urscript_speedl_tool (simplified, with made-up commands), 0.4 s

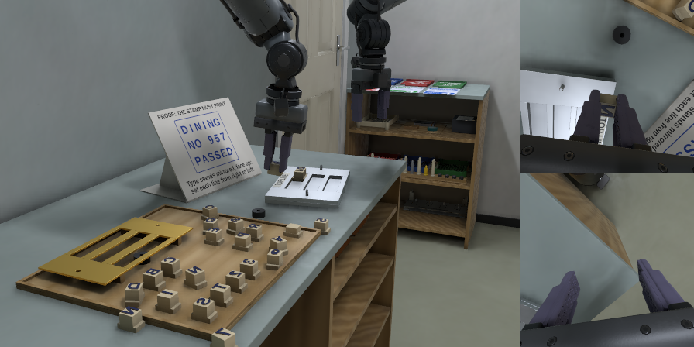R 287 269 1472, 0 100 0, 87 0 48, 74. L 30 296 1093, -10 99 3, -96 -11 25, 20. Base. Camera 382, 0 28 96, 100 1 0

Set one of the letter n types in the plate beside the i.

right: speedl(in_tool([0.000, 0.000, 0.000, 0.00, 0.00, 0.00]), a=5)
right: rq_move(54)
left: speedl(in_tool([-0.234, -0.054, 0.024, -0.06, 0.01, -0.03]), a=5)
left: rq_move(228)
set_base([0.000, 0.000, 0.000])
